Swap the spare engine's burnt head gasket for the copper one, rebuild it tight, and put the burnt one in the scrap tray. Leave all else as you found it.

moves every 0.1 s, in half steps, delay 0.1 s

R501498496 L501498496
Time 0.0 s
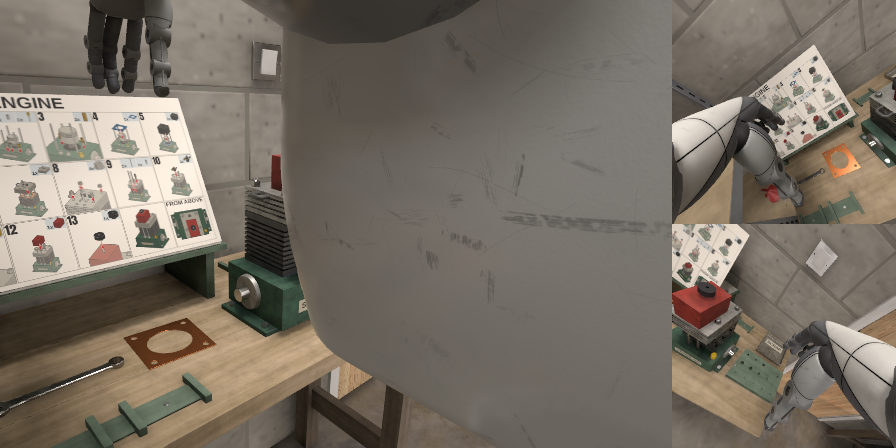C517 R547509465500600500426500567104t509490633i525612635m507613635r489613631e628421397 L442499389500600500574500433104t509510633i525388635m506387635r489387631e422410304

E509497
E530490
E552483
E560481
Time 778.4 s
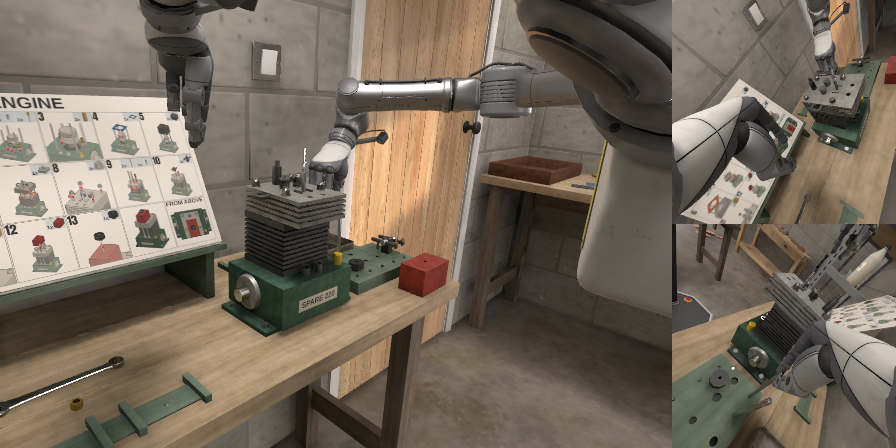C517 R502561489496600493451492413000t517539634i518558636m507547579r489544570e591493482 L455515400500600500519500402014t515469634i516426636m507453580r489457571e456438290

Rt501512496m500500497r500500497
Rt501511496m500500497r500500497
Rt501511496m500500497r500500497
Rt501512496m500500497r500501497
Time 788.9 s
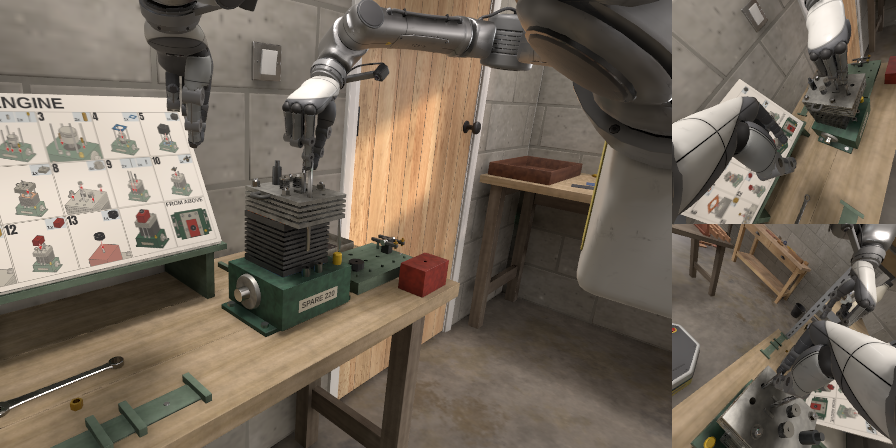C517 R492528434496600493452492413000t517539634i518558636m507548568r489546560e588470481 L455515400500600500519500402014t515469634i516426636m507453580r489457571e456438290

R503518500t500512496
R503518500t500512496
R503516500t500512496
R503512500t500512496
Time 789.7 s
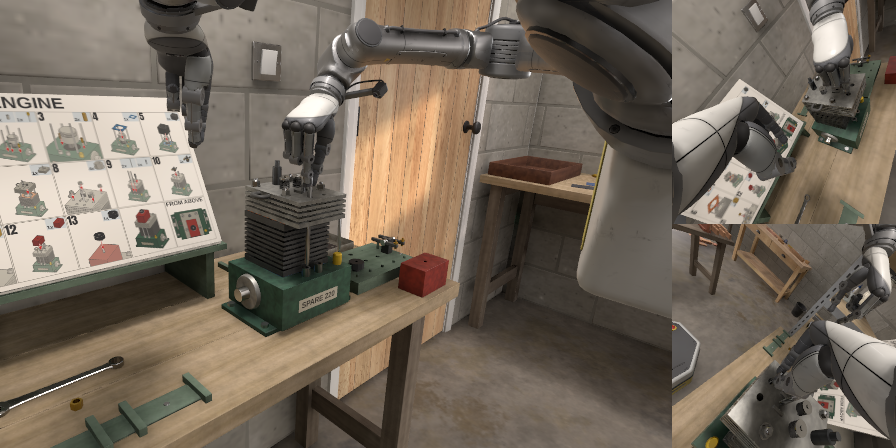C517 R492535434496600493451492413000t517539634i518558636m507548568r489546560e588474481 L455515400500600500519500402014t515469634i516426636m507453580r489457571e456438290

R503502500t500512496
Rt500512496
Rt500512496
Rt500512496
Rt500512496
Rt500512496
Rt500512496
Rt500512496
Rt500512496
R501502499t500512496
R501504499t500512496
Rt500511496
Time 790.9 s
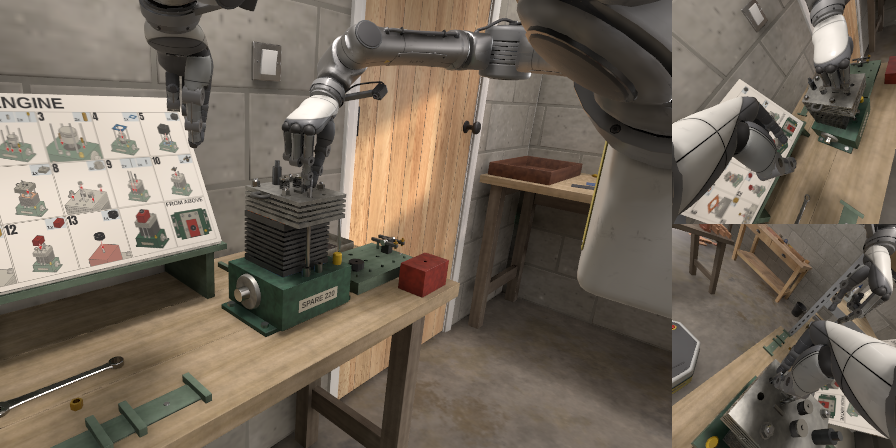C517 R492535434496600493452492413000t517539634i518558636m507548568r489546560e588474482 L455515400500600500519500402014t515469634i516426636m507453580r489457571e456438290

Rt500511496
Rt500511496
Rt500511496
Rt500511497
Rt500511497
R504502499t500511497
R504496499t500512496
R503490500t500512496
R504488499t500512496
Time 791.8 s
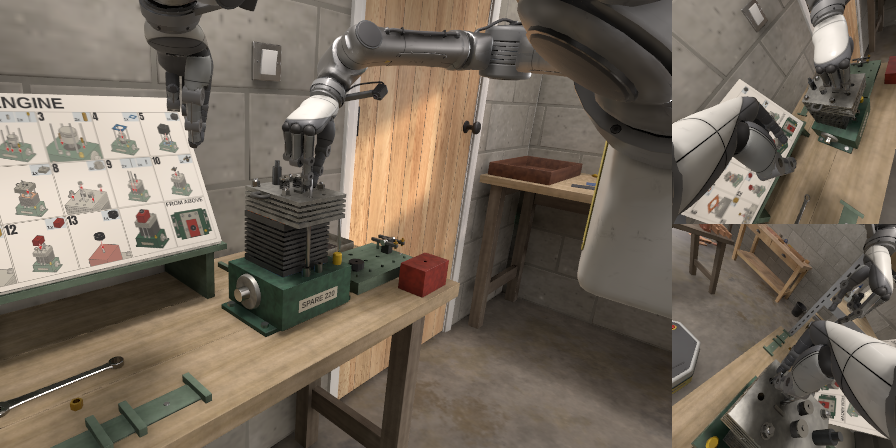C517 R492535434496600493452492413000t517539634i518558636m507548568r489546560e588474482 L455515400500600500519500402014t515469634i516426636m507453580r489457571e456438290

R506488497t500512496e496494498
Rt500512496e496496498
R503498497t500512496
R501504499t500512496
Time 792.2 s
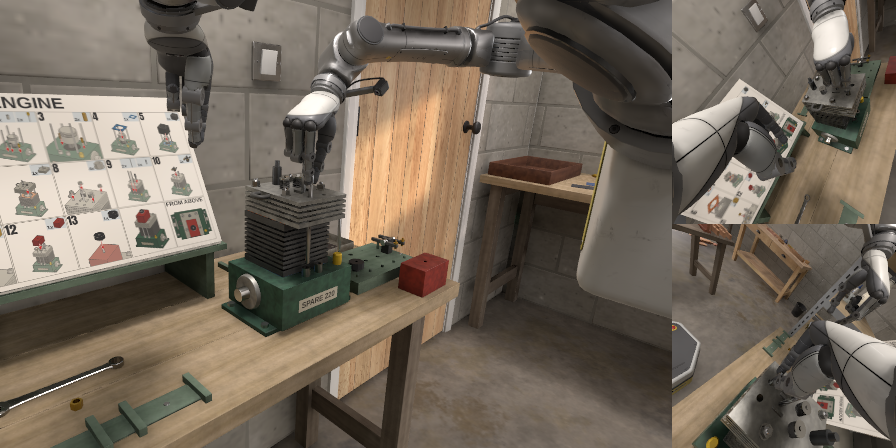C517 R493533434496600493452492413000t517539634i518558636m507548568r489546560e588473482 L455515400500600500519500402014t515469634i516426636m507453580r489457571e456437290

R503504500t500512496
R503504500t500512496
R503502500t500512496
R501502499t500512496
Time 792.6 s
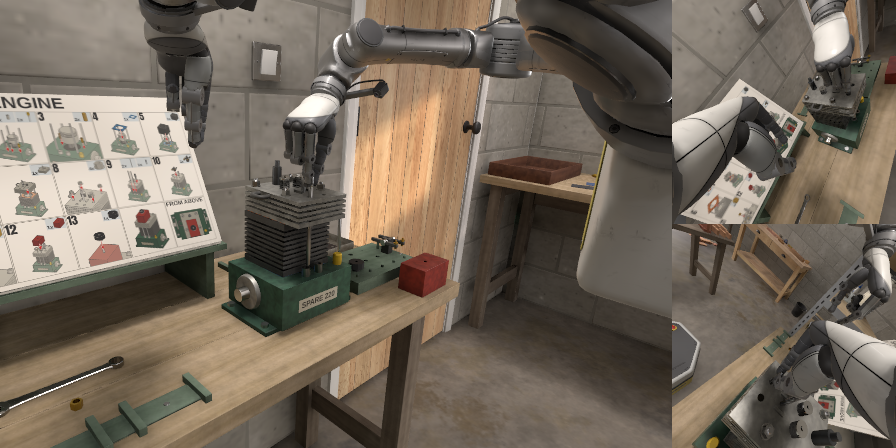C517 R493535434496600493451492413000t517539634i518558636m507548568r489546560e588474482 L455515400500600500519500402014t515469634i516426636m507453580r489457571e456437290

R501502499t500512496
Rt500512496
Rt500511496
Rt500511496
Rt500512496
Rt500512496
Rt500512496
Rt500512496
R503502500t500512497
R503504500t500512497
Rt500511497
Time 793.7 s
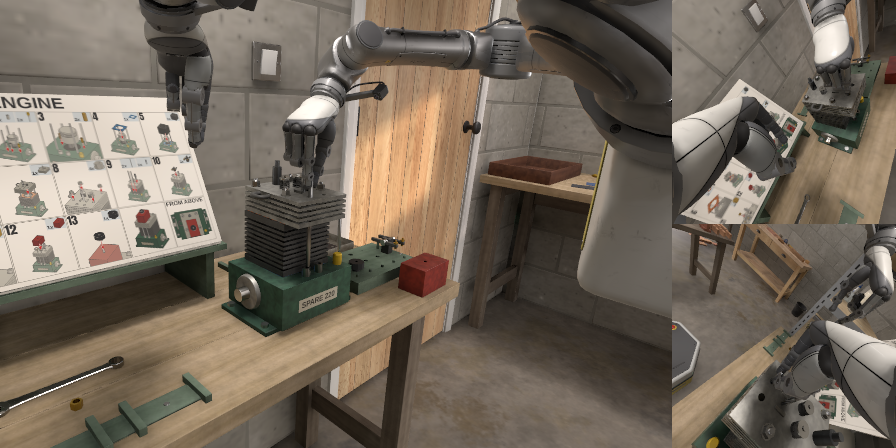C517 R493535434496600493451492413000t517539634i518558636m507548568r489546560e588474482 L455515400500600500519500402014t515469634i516426636m507453580r489457571e456437290

Rt500511496
Rt500511496
Rt500511496
Rt500511497
Rt500511497
R504502499t500511497
R504496499t500511496
R503490500t500511496
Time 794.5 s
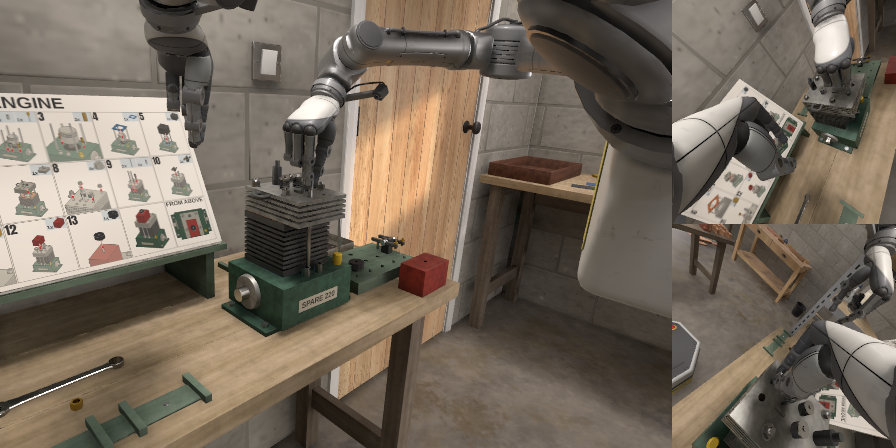C517 R493535434496600493452492413000t517539634i518558636m507548568r489546560e588474482 L455515400500600500519500402014t515469634i516426636m507453580r489457571e456438290

R500488503t500512496
R498488504t500512496
R499494501t500512496
Rt500512496
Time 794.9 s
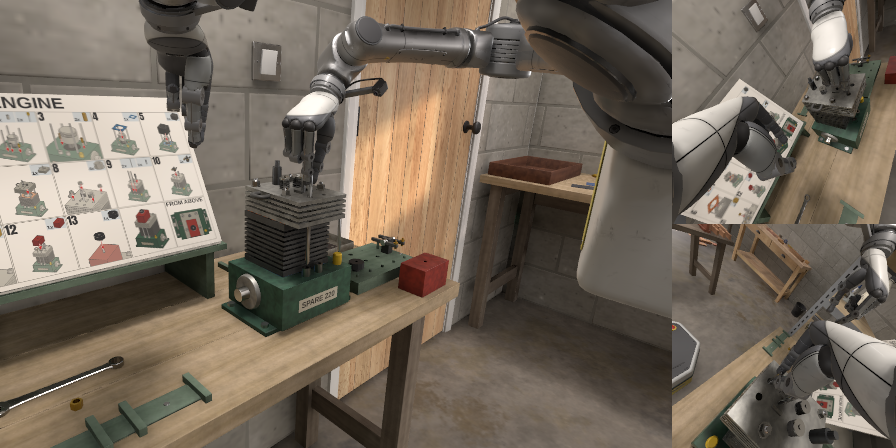C517 R492534435496600493451492413000t517539634i518558636m507548568r489546560e588474482 L455515400500600500519500402014t515469634i516426636m507453580r489457571e456438290

R503502500t500512496
R503504500t500512496
R503504500t500512496
R501502499t500512496
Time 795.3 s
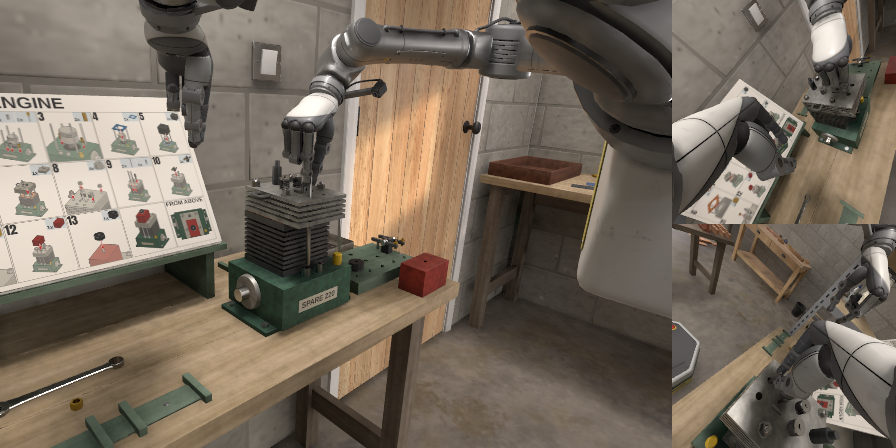C517 R492534435496600493451492413000t517539634i518558636m507548568r489546560e588474481 L455515400500600500519500402014t515469634i516426636m507453580r489457571e456437290

R503502497t500512496
R504502499t500512496
Rt500512496
R503500500t500512496
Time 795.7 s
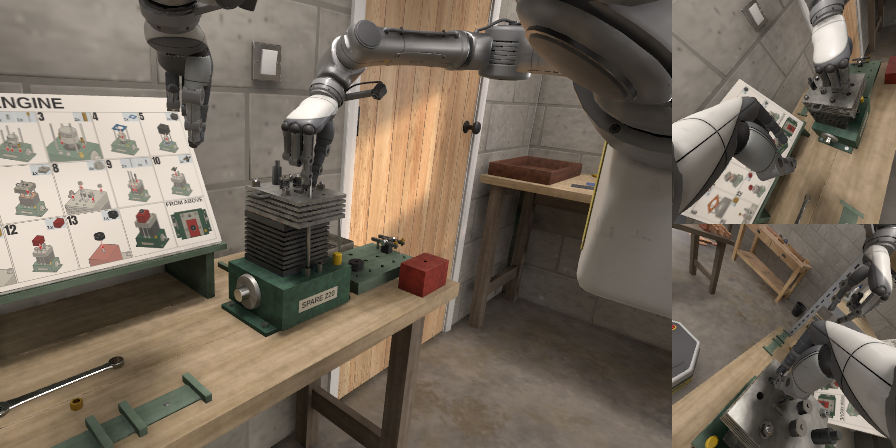C517 R492535435496600493451492413000t517539634i518558636m507548568r489546560e588475481 L455515400500600500519500402014t515469634i516426636m507453580r489457571e456437290

Rt500512496
Rt500512496
Rt500512496
Rt500512497
Rt500512497
R503502500t500512496
R503504500t500511496i502487495
Rt500511496
Rt500511497
Rt500511497
Rt500511497
Rt500511497
Rt500511496
Rt500512496
R503496500t500511496e492494497
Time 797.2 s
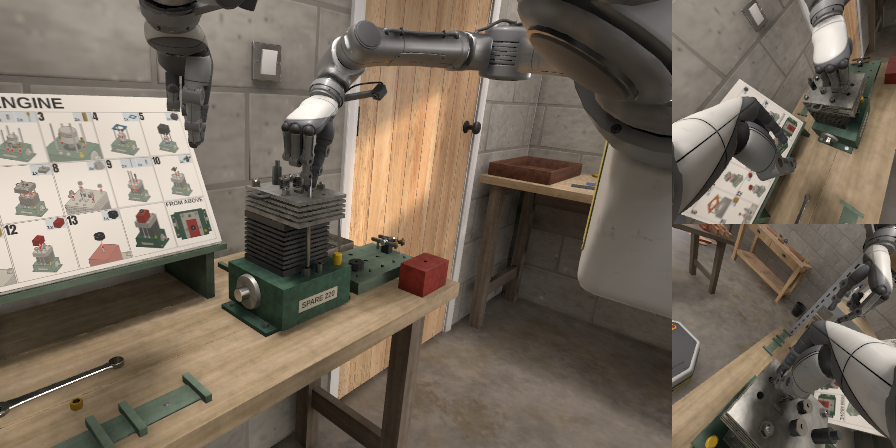C517 R492535435496600493451492413000t517539634i518557636m507548568r489546560e588475481 L455515400500600500519500402014t515469634i516426636m507453580r489457571e456438290

R501488499t500511497
R502488496t500511497
R503490494t500512497i502488496
R504494496t500513496
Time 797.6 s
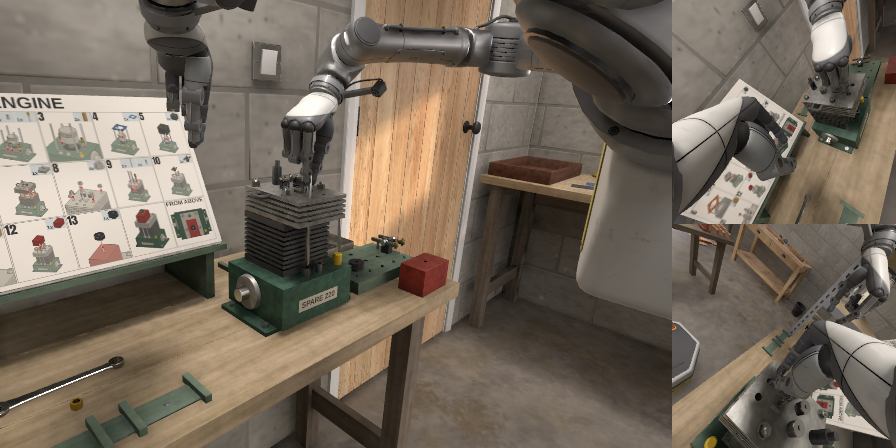C517 R492534434496600493452492413000t517538634i518557636m507548568r489546560e588473481 L455515400500600500519500402014t515469634i516426636m507453580r489457571e456438290

R503498497t500513496
R503502500t500512496
R503504500t500512496
R503504500t500512496
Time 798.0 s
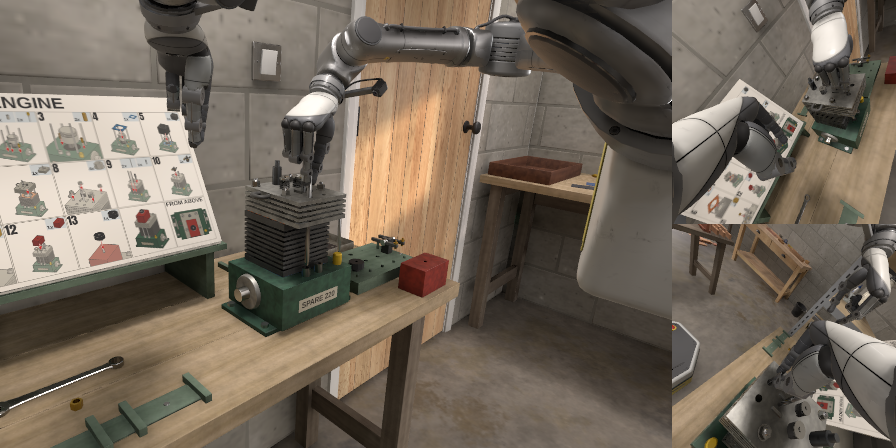C517 R492534434496600493452492413000t517539634i518558636m507548568r489546560e588473481 L455515400500600500519500402014t515469634i516426636m507453580r489457571e456438290

Rt500512496i502487495
R501502499t500512496
R501502499t500512496
Rt500512496
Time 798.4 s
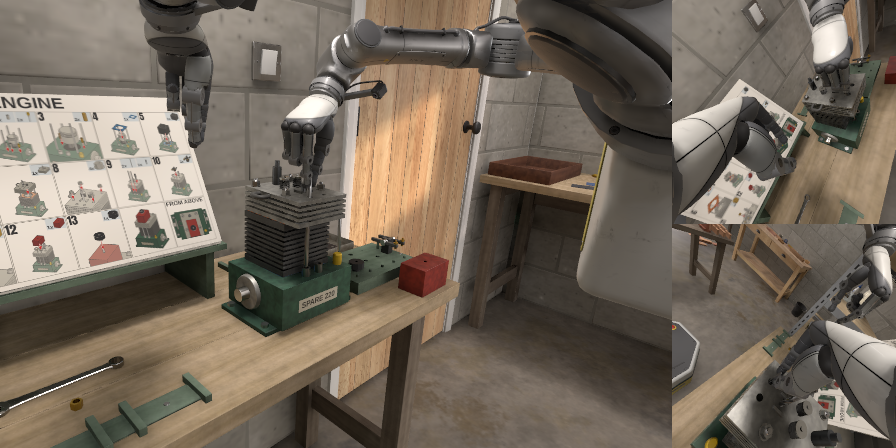C517 R492535434496600493451492413000t517539634i518557636m507548568r489546560e588474481 L455515400500600500519500402014t515469634i516426636m507453580r489457571e456438290

Rt500512496
Rt500512496
R504498499t500512496
Rt500512496
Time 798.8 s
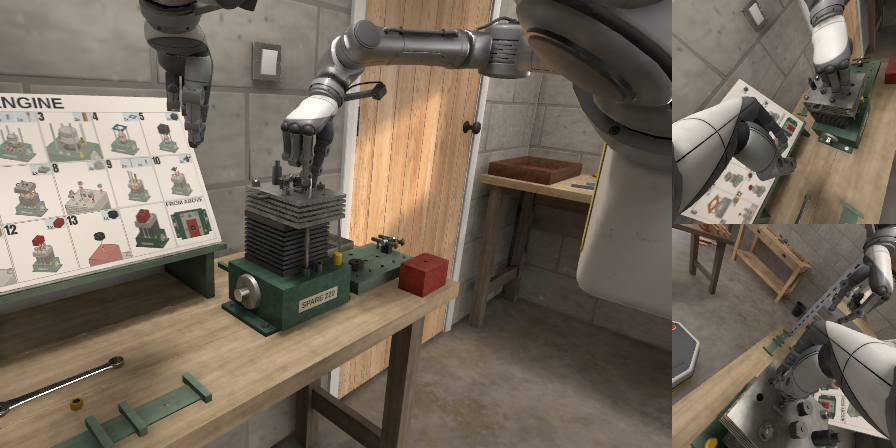C517 R492535434496600493452492413000t517539634i518557636m507548568r489546560e587474481 L455515400500600500519500402014t515469634i516426636m507453580r489457571e456438290

Rt500512496
Rt500512496
R501500499t500512496
R501502499t500512496
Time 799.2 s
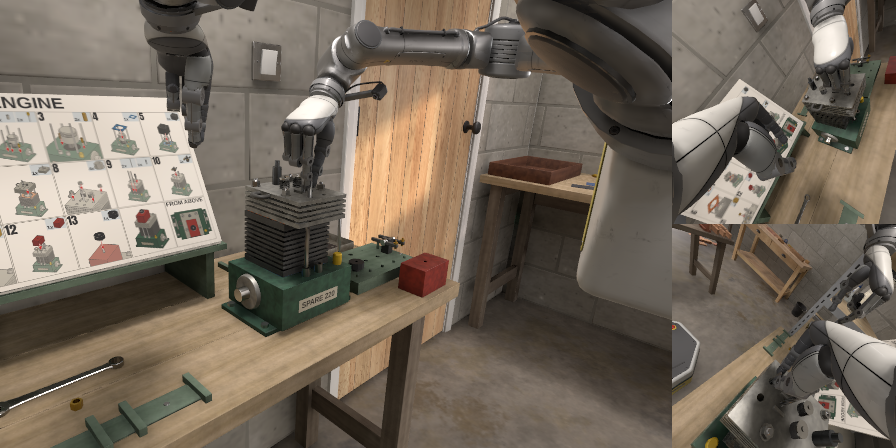C517 R492535434496600493452492413000t517539634i518557636m507548568r489546560e588474481 L455515400500600500519500402014t515469634i516426636m507453580r489457571e456438290

R503502500t500512496
R503500500t500512497i502488496
Rt500512497
Rt500513496
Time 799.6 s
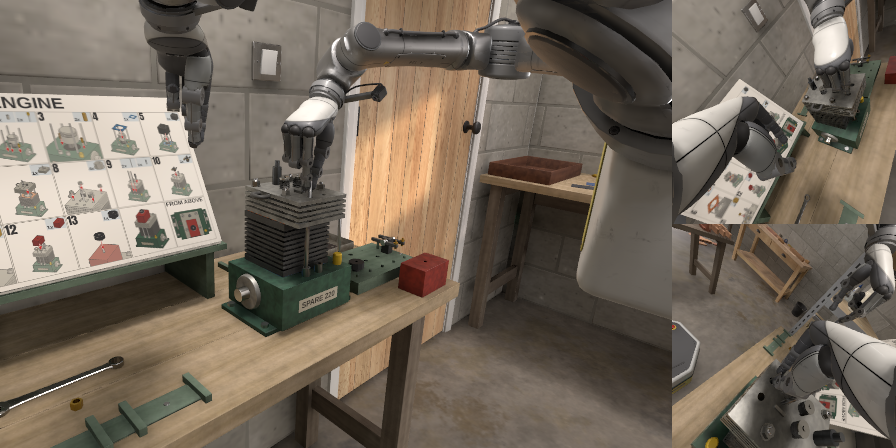C517 R492536434496600493451492413000t517539634i518558636m507548568r489546560e588474481 L455515400500600500519500402014t515469634i516426636m507453580r489457571e456438290

Rt500513496
Rt500512495
Rt500512496
R501502499t500512496
R503504500t500512496
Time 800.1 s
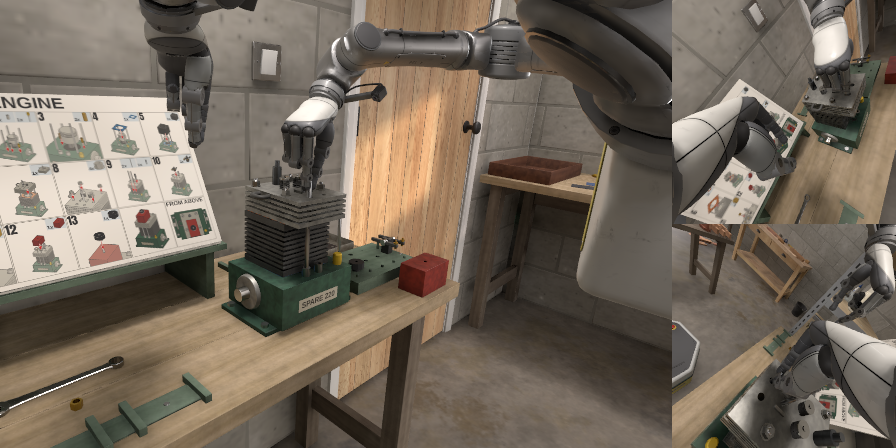C517 R492536434496600493451492413000t517539634i518558636m507548568r489546560e588474481 L455515400500600500519500402014t515469634i516426636m507453580r489457571e456438290

R503506500t500512496
R501506499t500512496
R503504497t500512496
R504502499t500512496
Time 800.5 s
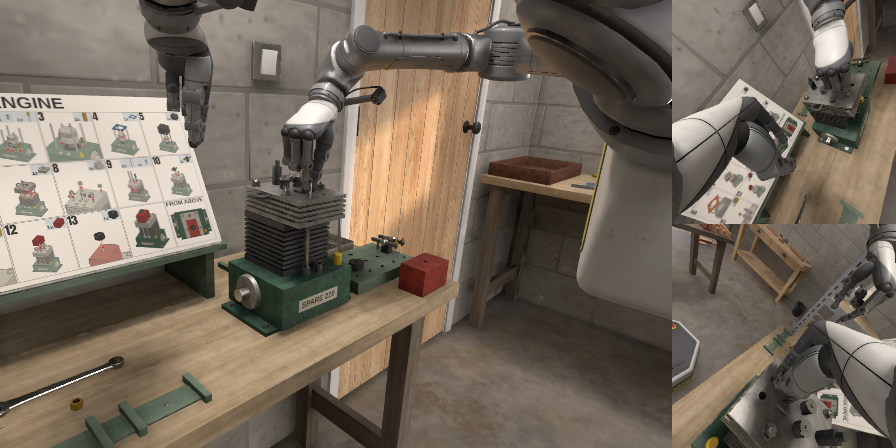C517 R492537434496600493451492413000t517539634i518558636m507548568r489546560e587475481 L455515400500600500519500402014t515469634i516426636m507453580r489457571e456438290

Rt500512496
Rt500512496
Rt500512496
Rt500512496
Rt500509498i501491497
Rt500503499i500497499
Rt500500499i500501500
Rt500499500
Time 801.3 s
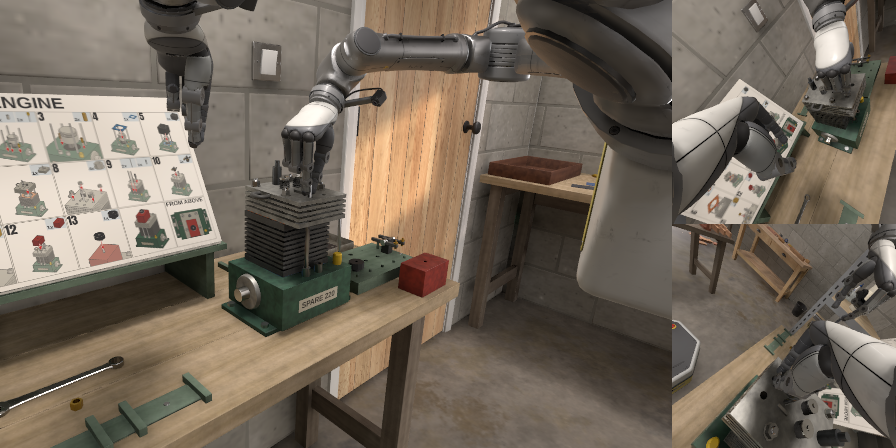C517 R492538434496600493451492413000t516538634i517558636m507548568r489546560e587475481 L455515400500600500519500402014t515469634i516426636m507453580r489457571e456438290

Ri500501500
Rt500499500
Rt500497500i500503500
Rt499494499i499507499m500500502r500499503
Rt499492500i499511499m500497505r500498506
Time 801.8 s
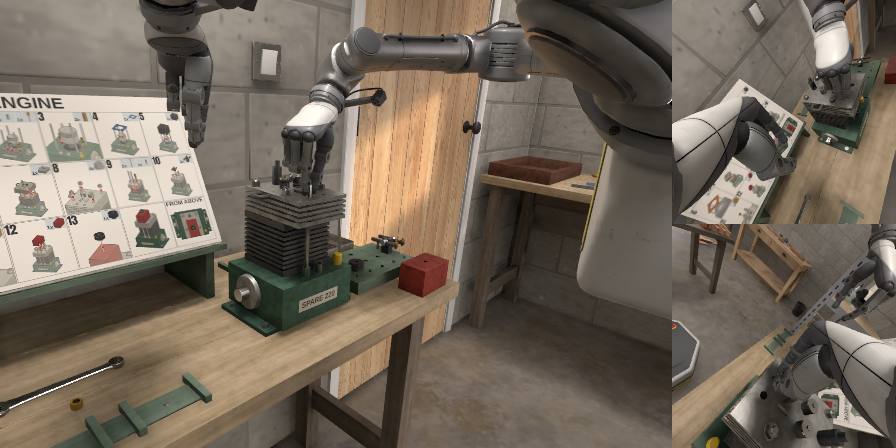C517 R492538434496600493451492413003t516535634i517561636m507548568r489546561e587475481 L455515400500600500519500402014t515469634i516426636m507453580r489457571e456438290

Rt499493500i499510500m500499507r500497507
Rt499497500i499506500m500500504r500499506
Rm500500502r500500504
Rt500502500m500500502r500500503
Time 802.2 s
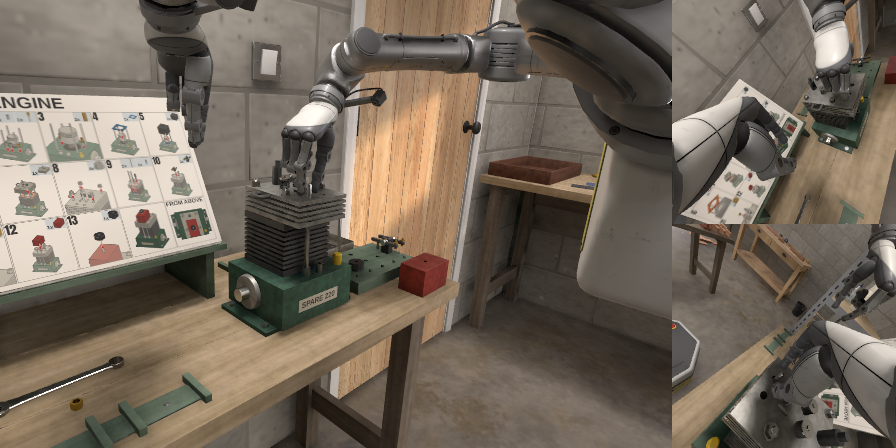C517 R492538434496600493451492413015t515528634i516572636m507547575r489544569e587475481 L455515400500600500519500402014t515469634i516426636m507453580r489457571e456438290

hold
R501498499500502500500m499500502
Rm499500502
R503496500500498500500m500500502
R503482500m500500503
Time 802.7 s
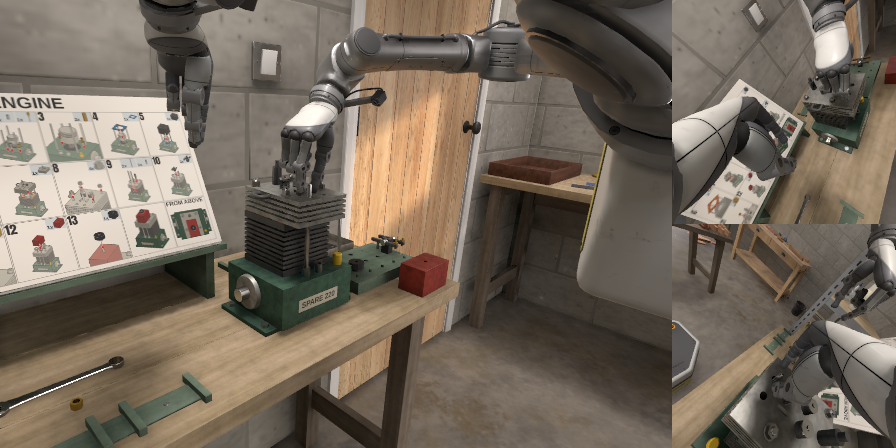C517 R492538434496600493451492413013t515530634i516572635m507546577r489543571e587475481 L455515400500600500519500402014t515469634i516426636m507453580r489457571e456438290

R501466499
R503450497m500501502
R506438500t500501500i500498500e503468497
R508424509t500504499i501495499m500501500e509462497
